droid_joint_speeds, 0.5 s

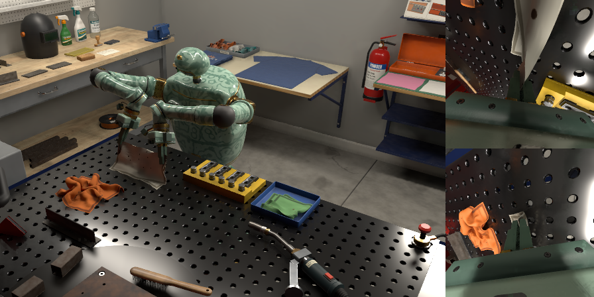R joints 130 33 -97 119 -133 113 -44, 523 -138 101, 41 -16 -90, -91 -7 -40, 3. L joints 127 21 -100 110 126 -128 36, 542 117 90, 41 36 -83, -91 17 -38, 3. Torso joints 172. Base. Camera 1786 1235 1026, -74 -49 -47, -56 83 1

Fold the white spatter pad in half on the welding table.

[-0.07, 0.02, -0.02, 0.23, -0.08, 0.01, 0.22, 0.95, 0.00, 0.00, -0.08, 0.21, -0.03, 0.07, 0.18, 0.96, 0.000, 0.000, 0.000, 0.000]
